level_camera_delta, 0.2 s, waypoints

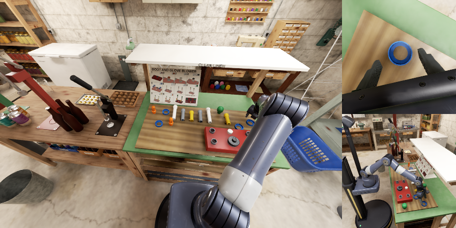R 592 637 539, 26 94 22, 62 1 -78, 76. Base. Camera 703, 0 73 68, 100 0 0

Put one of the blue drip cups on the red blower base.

R505522504500500500500 B500500500
